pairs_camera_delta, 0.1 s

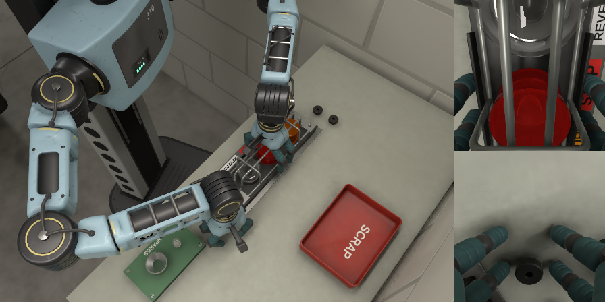R 2 189 943, 5 50 87, -89 42 -19, 36, tips 19 -26 131, 19 26 131, -19 26 131, -19 -26 131. L 106 3 1016, 6 49 87, -74 -56 37, 87, tips 19 52 132, 19 -51 132, -19 -51 132, -19 52 132. Base. Camera 927, -5 -50 -87

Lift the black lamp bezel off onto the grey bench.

R: position x=+0 y=+0 z=+0 grip=+1 thumb thumb_x=+0 thumb_y=+0 thumb_z=+0 index index_x=+0 index_y=+0 index_z=+0 middle middle_x=+0 middle_y=+0 middle_z=+0 ring ring_x=+0 ring_y=-1 ring_z=+0 | L: position x=+0 y=-1 z=-2 rotation rx=-0.2 ry=-0.6 rz=-0.2 grip=-16 thumb thumb_x=+0 thumb_y=-21 thumb_z=+1 index index_x=+0 index_y=+34 index_z=-1 middle middle_x=+0 middle_y=+33 middle_z=-1 ring ring_x=+0 ring_y=-34 ring_z=-1 | base forward=+0 left=+0 turn_left=+0.0
